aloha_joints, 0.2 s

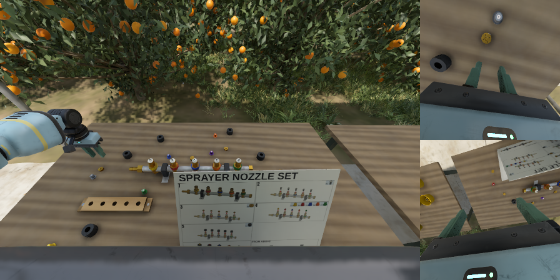R joints 19 128 21 102 132 -100 22, 348 -414 468, 0 0 -100, 0 100 0, 110. L joints 96 51 -94 51 92 -75 -1, 559 528 50, -1 0 -100, 1 100 0, 36. Torso joints 470. Base. Camera 151 0 571, 69 0 -72, 0 -100 0
[1.668, 0.897, -1.632, 0.884, 1.609, -1.315, -0.020, 0.33, 0.340, 2.235, 0.364, 1.777, 2.310, -1.740, 0.391, 1.00, 0.470, 0.000, 0.000, 0.000]

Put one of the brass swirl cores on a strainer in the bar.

[1.694, 0.950, -1.654, 0.991, 1.606, -1.319, 0.034, 0.33, 0.343, 2.234, 0.363, 1.778, 2.310, -1.742, 0.392, 1.00, 0.470, 0.000, 0.000, 0.000]
